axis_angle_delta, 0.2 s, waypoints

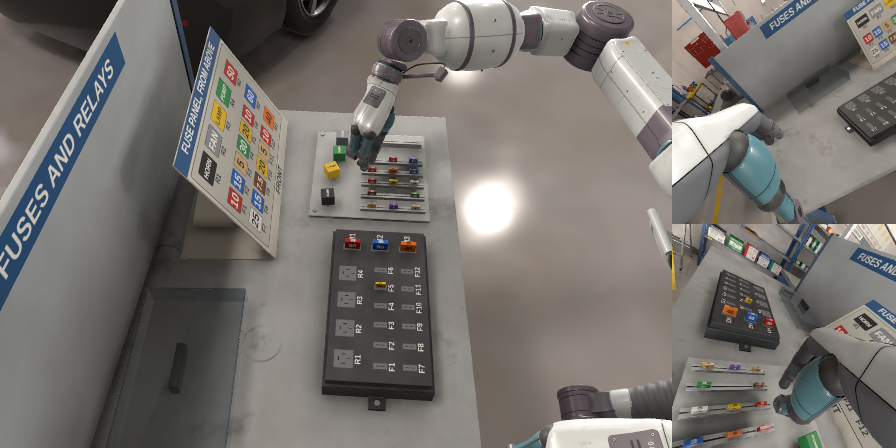R 692 -448 76, 6 9 -99, 53 84 11, 2, tips 21 42 153, 24 75 155, 9 54 92. L 501 247 288, 0 0 -100, -100 0 0, 119, tips 22 14 152, 30 -130 154, 6 -130 154. Camera 740 411 905, 1 -63 -77, -100 -4 1

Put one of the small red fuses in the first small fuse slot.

right position: 0.0 -0.1 -0.9; rotation: -1.00 -0.02 0.09 0.4; gripper: 0.3; thumb: 0.0 0.1 -0.1; index: 0.0 0.0 0.0; middle: 0.0 0.0 0.0
left position: 0.0 0.0 0.0
